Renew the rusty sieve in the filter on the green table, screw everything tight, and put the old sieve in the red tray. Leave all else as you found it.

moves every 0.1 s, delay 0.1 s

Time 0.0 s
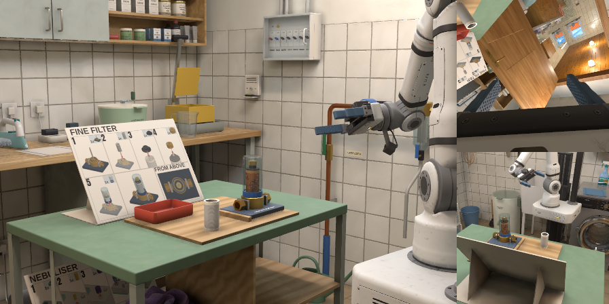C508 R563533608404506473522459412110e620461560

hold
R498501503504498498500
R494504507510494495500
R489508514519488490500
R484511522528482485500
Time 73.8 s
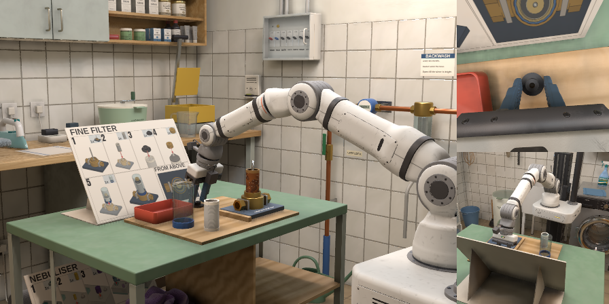C508 R479602689475594525571500571040e556520612

R532458487500502501500
R543454484501503501500
R547454482501504500500
R549456480500504500500
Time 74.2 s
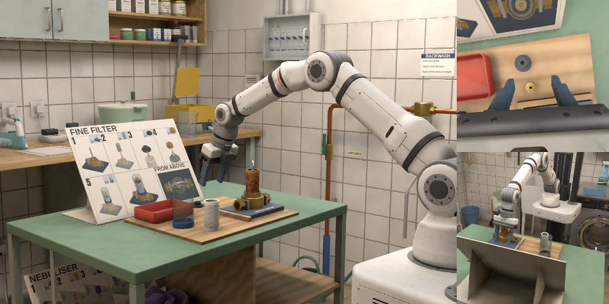C508 R492585684475593527573500568060e565501606

R550458480500504500500
R550461480500504500500
R546466481500504500500
R536476486500503500500
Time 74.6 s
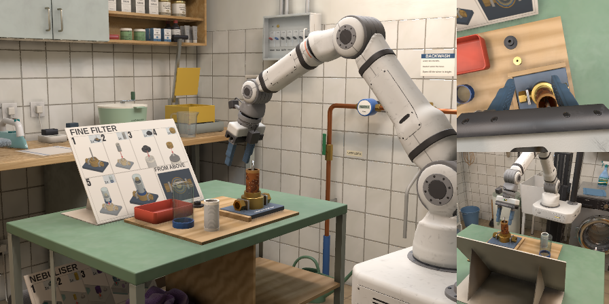C508 R512569677476593529577500564060e580482595

R525486491500502500500
R512495496
hold
hold
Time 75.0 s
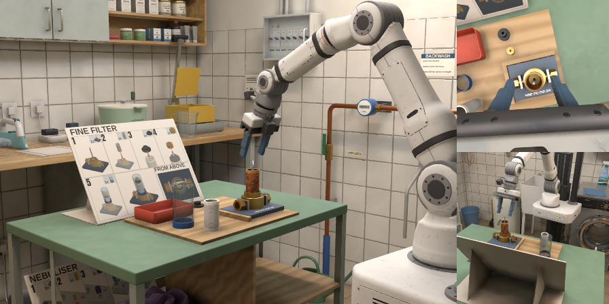C508 R520564673476592530578500562060e588474588

hold
R500513500
R500527500500501500500
R500539501
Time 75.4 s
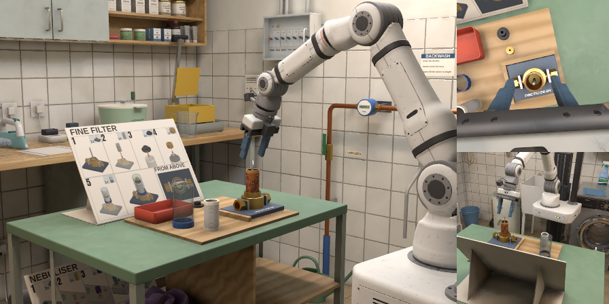C508 R520567673476593529578500562060e588475588

R499538501
R500529500
R500516500
hold
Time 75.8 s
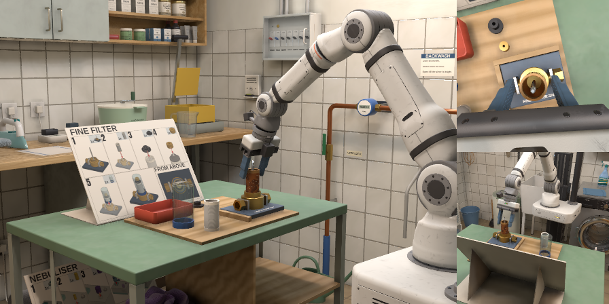C508 R520580674477593530579500562060e584478593

R501501499
hold
R500500500500500500460
R500499500500500500460
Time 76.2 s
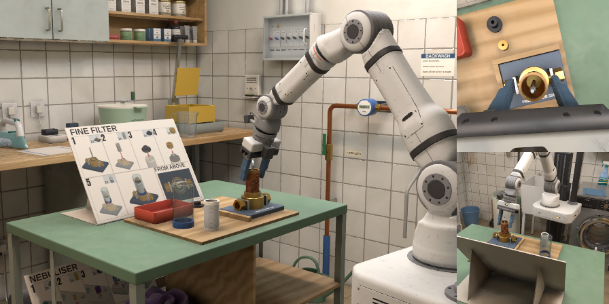C508 R520581673477593530579500562060e584479593

R500500500500500500460
R500500500500500500460
R500500500500500500460
R500499500500500500460
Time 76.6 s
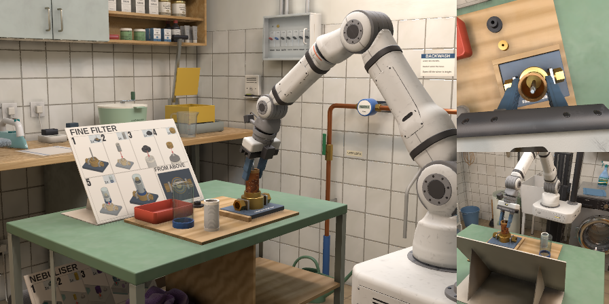C508 R520581674477593530579500562040e584479593

hold
hold
R500500500
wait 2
R500491500
R500480500
R500463500
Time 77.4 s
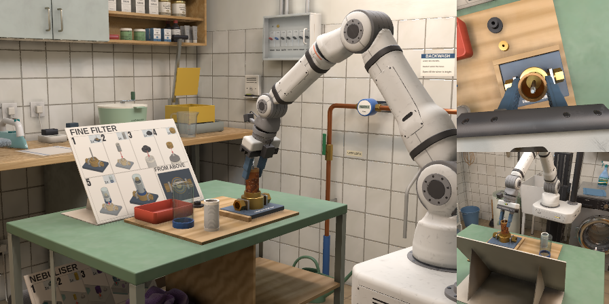C508 R520579674477593530579500562039e584479593

R500450500
R500439500
R498436499
R488444497500498500500
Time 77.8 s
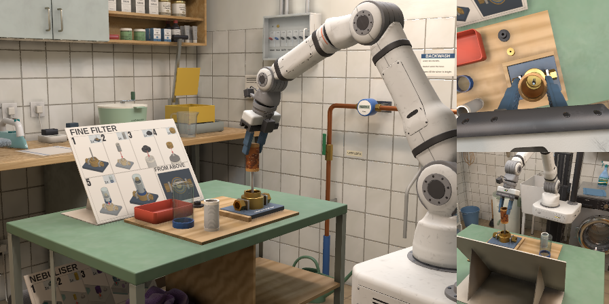C508 R520559674476593530579500562039e588474588

R474457495500496500500
R457480492500493499500
R443498488500491500500
R436514487500490500500
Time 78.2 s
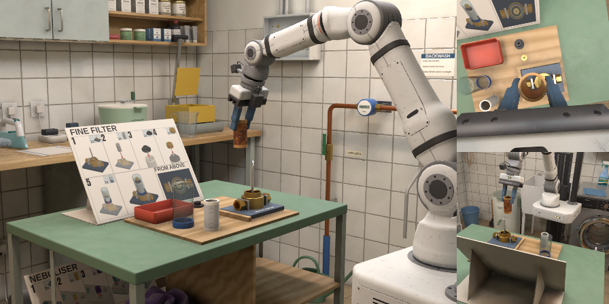C508 R508544671475593528574500567039e586474586

R435523486500491500500
R437530487500492501500
R439535487500492501500
R443538487500492501500
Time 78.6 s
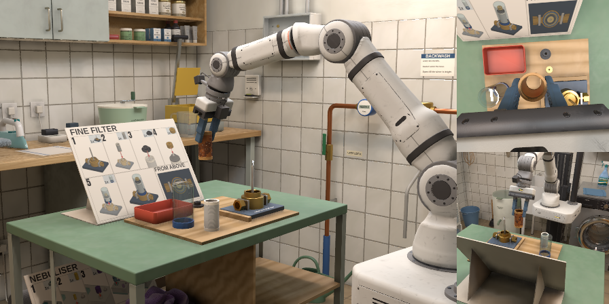C508 R482554665472593524566500575039e571484590

R445542488500493501500
R450545489501494501500
R456546491501495501500
R471538494
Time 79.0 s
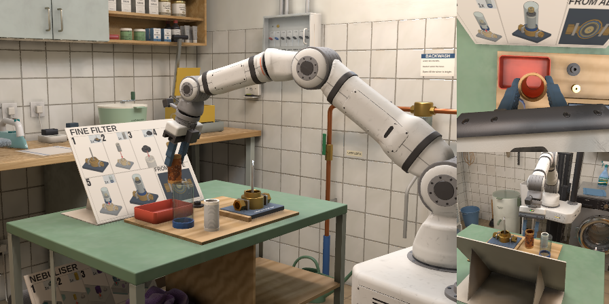C508 R461571660470593522558500581039e556499594

R484527497500498501500
R495513499
hold
hold
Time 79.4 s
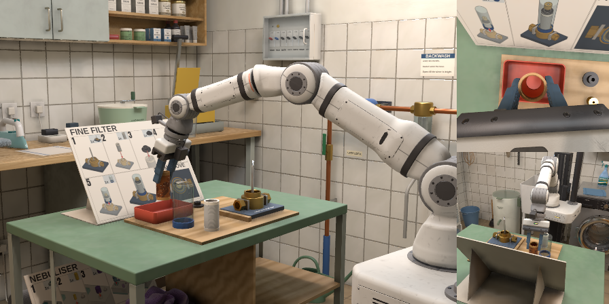C508 R455581659468592521556500583039e550508595

hold
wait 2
R500510500
R501520500
R501528499
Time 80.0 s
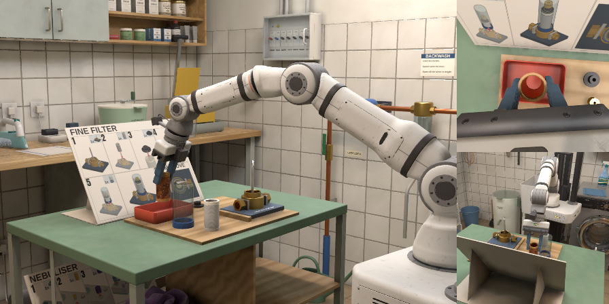C508 R455583659468592521556500583039e550508595

R501526500
R500519499
R500511500
R500503500
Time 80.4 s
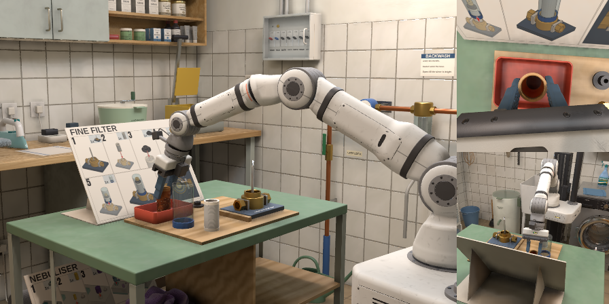C508 R455592659468592521556500583039e548511596

hold
hold
R500500500500500499521
hold
R500500499500500500500
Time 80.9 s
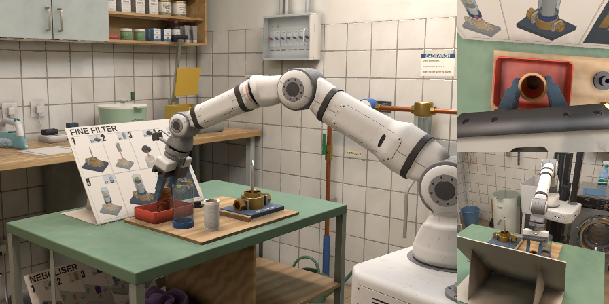C508 R455593659469593521556500583039e548512596

hold
hold
hold
hold
hold
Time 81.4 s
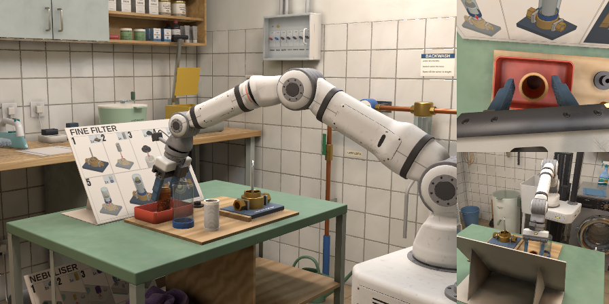C508 R455593659469593521556500583060e548512596

R500486500
R501472499
R509455493
R519451483499500499500
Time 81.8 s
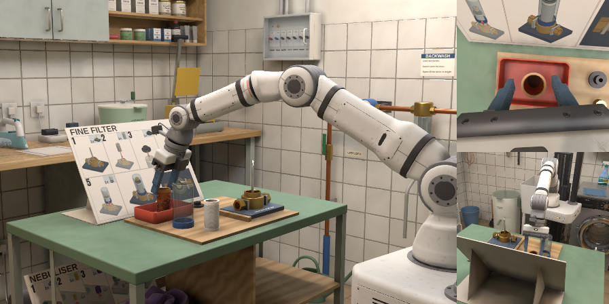C508 R456586659469593521556500583060e549510596

R533456471499499499500
R544469461499499498500
R551485454499498498500
R552496452
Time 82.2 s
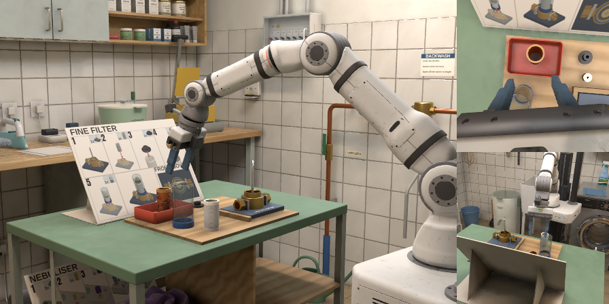C508 R469570647470593520556500583060e560491587

R550511455499498498500
R545520460499498498500
R531525473
R517522485499499499500
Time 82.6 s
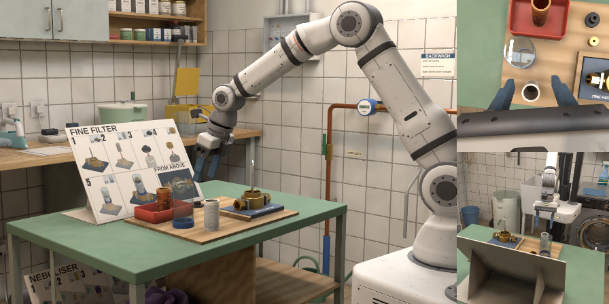C508 R488575630471594519553500585060e574476576

R506514495
hold
R500501500
hold
